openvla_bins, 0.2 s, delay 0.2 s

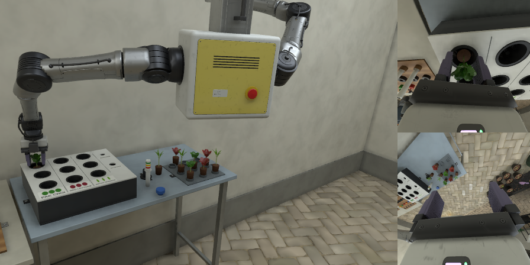R 178 -490 1603, -7 94 33, 96 -3 29, 94. L -674 118 1298, -7 94 33, 93 -6 37, 43. Base. Camera 706, 7 -94 -33

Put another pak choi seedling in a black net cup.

128 128 128 128 128 128 255 128 128 128 128 128 128 168 128 128 128
